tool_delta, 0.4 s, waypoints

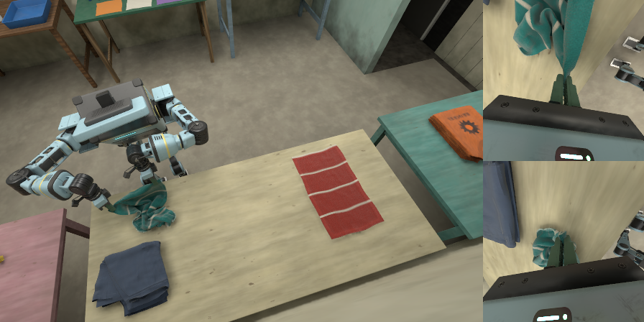R -675 1059 365, 16 97 -17, -68 24 70, 4. L -485 1056 500, 12 97 -21, -43 24 87, 4. Base. Camera 2000, -3 86 50, 100 4 0

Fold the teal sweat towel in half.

R501497429509507527496 L494470435510499496496 B501500500
